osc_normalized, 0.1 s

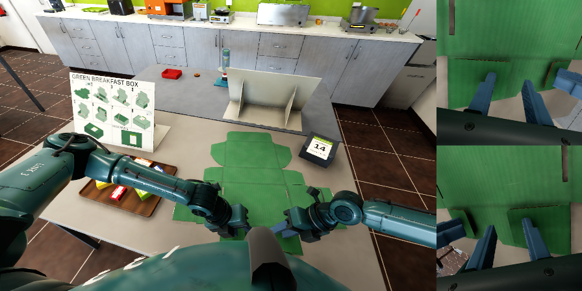R 341 -124 34, -7 50 -86, 14 -85 -51, 37. L 321 -11 35, 7 -51 -86, 12 -85 52, 37. Base. Head 12 45. Camera 108 17 601, 69 15 -71, 21 -98 0

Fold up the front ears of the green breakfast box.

[0.000, -0.026, 0.087, -0.076, -0.002, -0.001, 0.12, -0.001, 0.032, 0.081, 0.077, 0.015, -0.001, 0.12, 0.000, 0.000, 0.000, 0.000, 0.000]
